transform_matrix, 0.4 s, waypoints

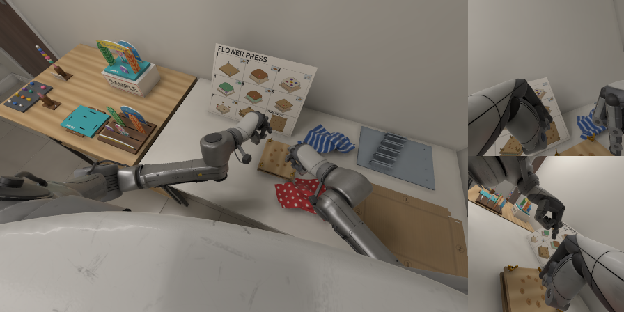R 459 -120 127, 33 26 -91, 67 61 42, 0, tips 23 48 87, 19 51 134, 7 47 80, -11 43 72. L 527 -31 187, 36 -56 -74, -82 19 -54, 0, tips 23 -48 87, 19 -52 134, 7 -47 80, -11 -43 72. Base. Camera 117 12 736, 46 9 -88, 19 -98 0
right matrix: -0.660 0.675 0.330 0.459 0.751 0.609 0.255 -0.120 -0.029 0.416 -0.909 0.127; gripper: 0.000; thumb: 0.023 0.048 0.087; index: 0.019 0.051 0.134; middle: 0.007 0.047 0.080; ring: -0.011 0.043 0.072
left matrix: -0.443 -0.823 0.357 0.527 -0.804 0.188 -0.564 -0.031 0.397 -0.537 -0.745 0.187; gripper: 0.000; thumb: 0.023 -0.048 0.087; index: 0.019 -0.052 0.134; middle: 0.007 -0.047 0.080; ring: -0.011 -0.043 0.072
base: 0.000 0.000 0.000

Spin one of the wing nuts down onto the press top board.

right matrix: -0.549 0.750 0.369 0.455 0.834 0.462 0.301 -0.145 0.055 0.474 -0.879 0.086; thumb: 0.022 0.048 0.087; index: 0.019 0.053 0.135
left matrix: -0.638 -0.704 0.312 0.515 -0.757 0.500 -0.421 -0.118 0.140 -0.505 -0.852 0.101; index: 0.018 -0.052 0.135
